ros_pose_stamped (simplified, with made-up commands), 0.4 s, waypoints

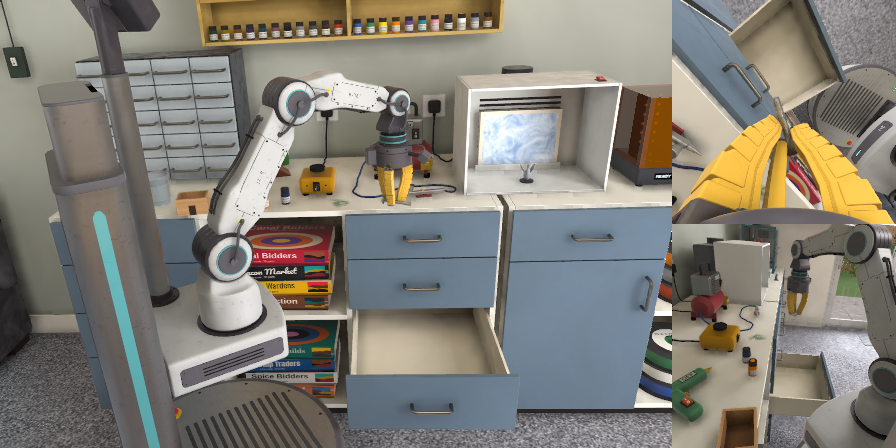R 505 23 498, 0 0 -100, -76 -65 0, 12. Camera -202 -1026 987, 42 82 -40, 88 -48 -5
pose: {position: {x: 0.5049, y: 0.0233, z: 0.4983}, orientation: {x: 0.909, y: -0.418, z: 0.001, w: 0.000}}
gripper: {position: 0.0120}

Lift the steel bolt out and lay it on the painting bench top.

pose: {position: {x: 0.5217, y: 0.1412, z: 0.5043}, orientation: {x: 0.917, y: -0.399, z: 0.000, w: 0.001}}
gripper: {position: 0.0049}
